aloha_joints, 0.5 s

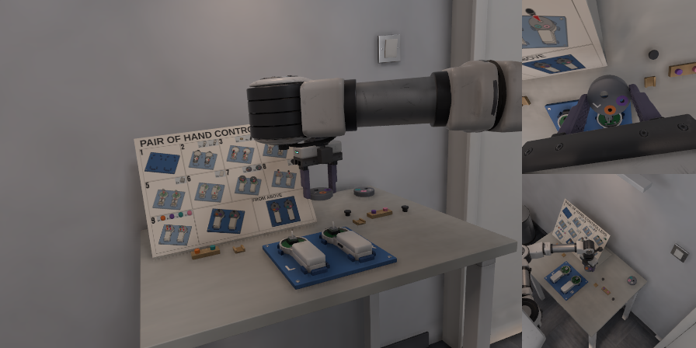R joints -65 91 91 104 90 89 -43, 726 112 97, 0 0 -100, 7 -100 0, 62. Torso joints 594. Base. Camera -54 492 361, 93 -28 -23, -31 -95 -9
[-1.134, 1.580, 1.588, 1.816, 1.567, 1.551, -0.752, 0.56, 0.594, 0.000, 0.000, 0.000]

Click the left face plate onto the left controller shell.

[-1.482, 1.581, 1.602, 1.983, 1.572, 1.540, -0.071, 0.47, 0.597, 0.000, 0.000, 0.000]
